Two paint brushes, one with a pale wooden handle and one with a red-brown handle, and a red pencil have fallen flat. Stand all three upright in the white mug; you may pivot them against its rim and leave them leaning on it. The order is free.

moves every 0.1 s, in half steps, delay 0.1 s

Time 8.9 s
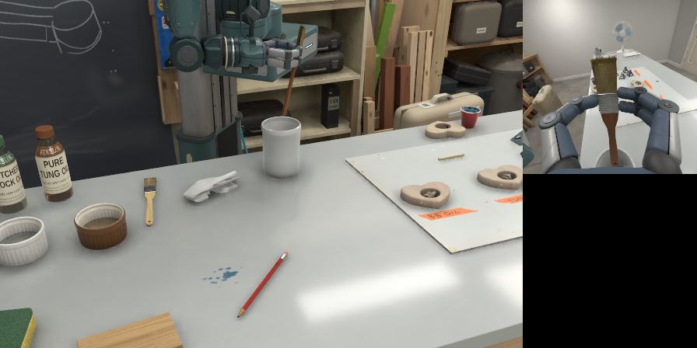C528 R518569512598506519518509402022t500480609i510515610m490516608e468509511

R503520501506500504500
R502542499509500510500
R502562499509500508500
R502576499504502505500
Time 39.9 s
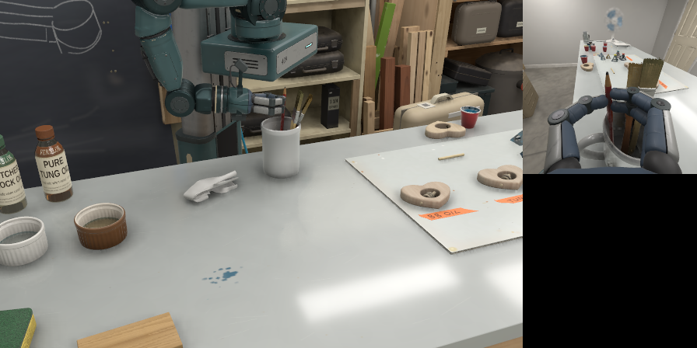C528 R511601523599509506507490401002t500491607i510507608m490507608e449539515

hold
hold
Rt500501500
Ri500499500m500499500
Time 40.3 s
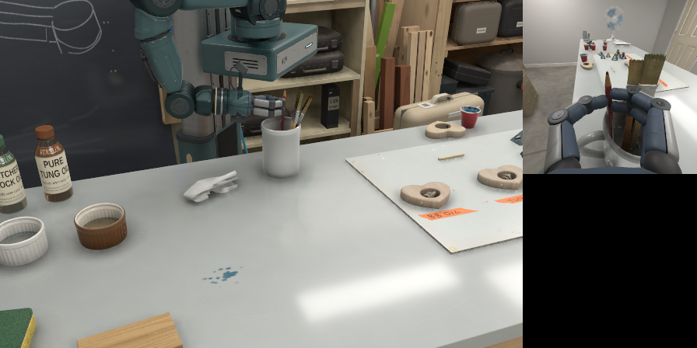C528 R511601523599510506507490401002t500491607i510507608m490507608e449539515

Rt500499500i500501500m500501500
Rt500498500i500503500m500503500
Rt500496500i500504500m500504500
Rt500495500i500506500m500506500
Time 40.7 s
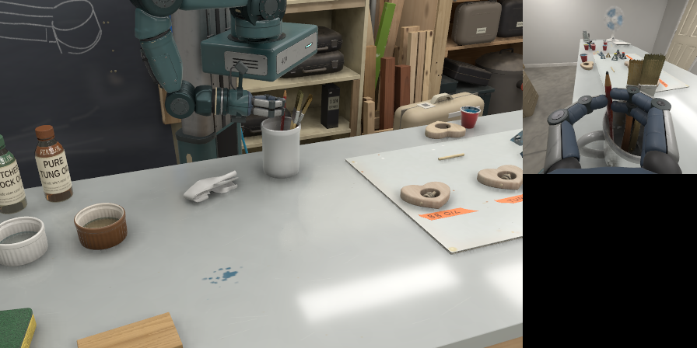C528 R511601523599510506507490401005t500489608i510508608m490508608e449539515

Ri500505500m500505500
hold
Ri500503501m500503501
Rt500499501
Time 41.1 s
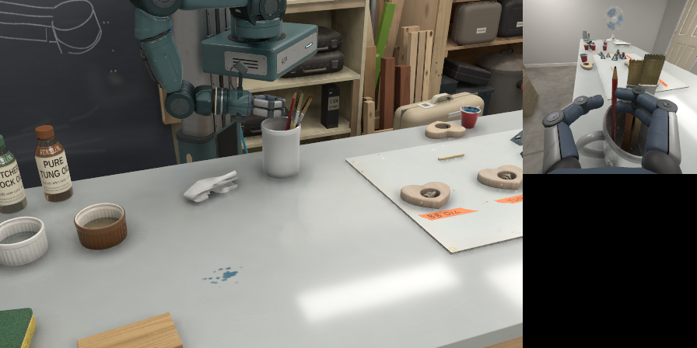C528 R511601522599510506507490401014t500485607i510513608m490513608e449539515

hold
hold
R485492500t500492500i500508500m500508500
R466482498t500484500i500516500m500516500
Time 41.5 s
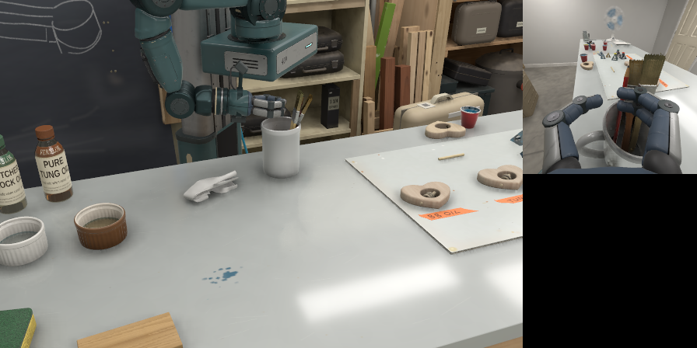C528 R510601522599510506507490401018t500483608i510516609m490516609e448538516

R447472498501500502500t500481506i500524510m500524510
R434464498501500508500t500481511i500519512m500519512
R430454497498500520500t500485512
R432444497498500532500i500506505m500506505
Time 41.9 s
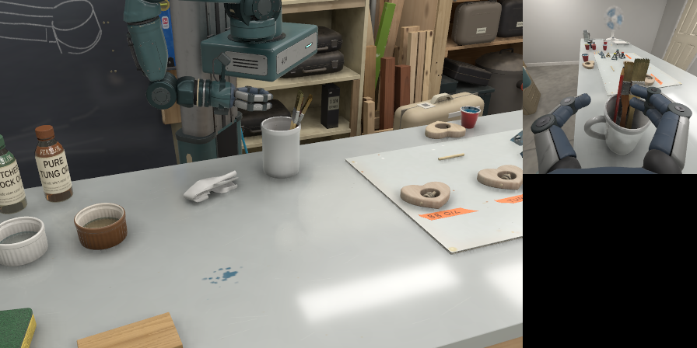C528 R498595522599515506507491401060t500464616i510538619m490538619e446526522

R438440497498500540500i500503502m500503502
R446442496497500543500t500499501
R460454498496500535500
R475468500498500521500
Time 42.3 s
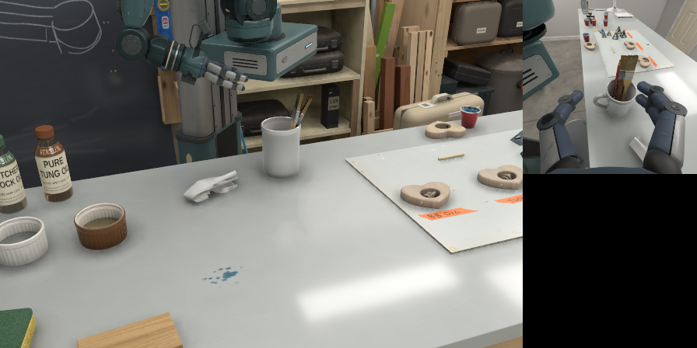C528 R484583521590544505510491401070t500457622i510542622m490542622e458505531

R487484500499500511500
hold
hold
hold
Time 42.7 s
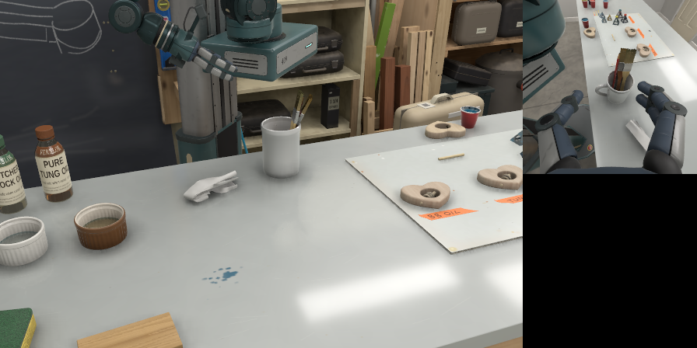C528 R481580521586550505510492401070t500457621i510542622m490542622e461503532

hold
hold
R504500501
hold
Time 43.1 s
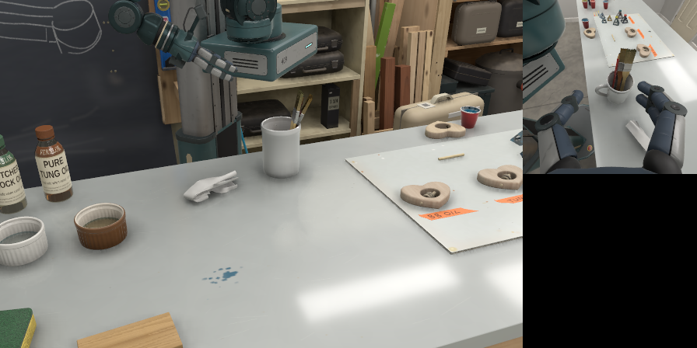C528 R481580521587550505510492401070t500457621i510542622m490542622e461503532

hold
hold
hold
hold
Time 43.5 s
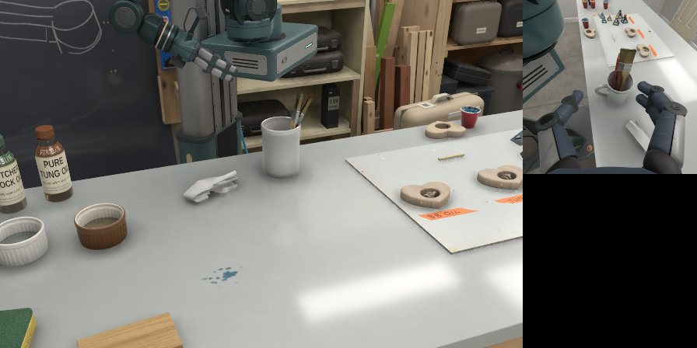C528 R481580521587550505510492401070t500457621i510542622m490542622e461503532

done
